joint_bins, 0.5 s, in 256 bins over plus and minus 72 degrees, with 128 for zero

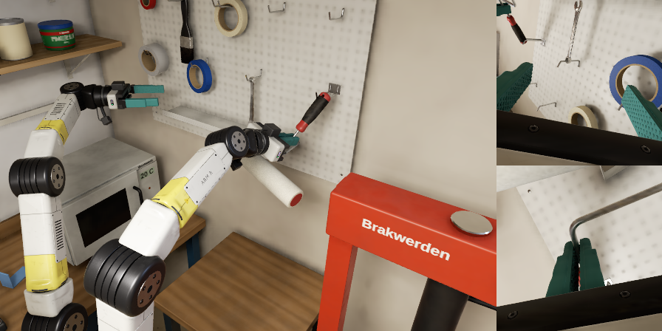R joints 2 -3 13 84 -37 31 45, 680 -185 623, 95 -10 -30, 18 95 26, 5. L joints 22 14 -17 62 87 90 -81, 624 285 664, 63 -78 0, 78 63 0, 110. Camera -158 -658 1100, 69 51 -51, 60 -80 0

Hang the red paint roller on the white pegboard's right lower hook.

122 125 103 136 185 107 41 0 128 128 128 128 128 128 128 255
